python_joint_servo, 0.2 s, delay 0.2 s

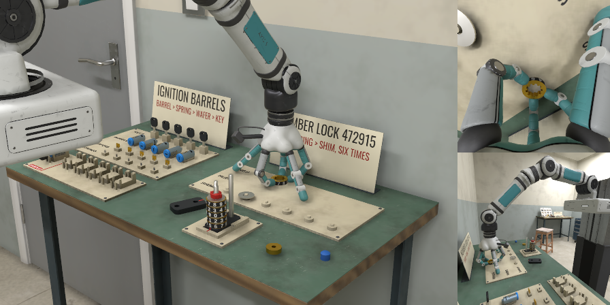R joints -10 76 61 0 43 7, 712 111 -1, 0 0 -100, 100 4 0, 35, tips 0 -26 132, 113 -36 129, 15 21 133, -15 20 132, -111 -36 131. Torso joints 869. Base. Camera -225 -894 593, 58 74 -35, 78 -62 -1
arm.servo_j([-0.167, 1.323, 1.060, 0.005, 0.752, 0.125])
arm.gripper.move(0.035)
arm.move_thumb(0.000, -0.026, 0.132)
arm.move_index(0.113, -0.036, 0.129)
arm.move_middle(0.015, 0.021, 0.133)
arm.move_ring(-0.015, 0.020, 0.132)
arm.move_little(-0.111, -0.036, 0.131)
torso.move(0.869)
base.move(0.000, 0.000, 0.000)

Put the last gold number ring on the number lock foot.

arm.servo_j([-0.167, 1.328, 1.058, 0.006, 0.753, 0.125])
arm.gripper.move(0.020)
arm.move_thumb(0.000, -0.020, 0.129)
arm.move_index(0.109, -0.035, 0.133)
arm.move_middle(0.011, 0.016, 0.129)
arm.move_ring(-0.012, 0.016, 0.129)
arm.move_little(-0.109, -0.035, 0.133)
